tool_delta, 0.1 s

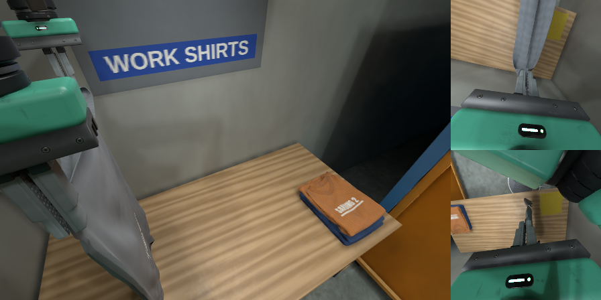R -152 175 102, 8 99 -13, -86 0 -51, 3. L -355 177 444, 8 99 -15, -86 -1 -51, 4. Base. Head 3 40. Camera 1743, 0 65 76, 100 0 0

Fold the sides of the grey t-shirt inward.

R494522500499501503503 L492508500500498503496 B500500500
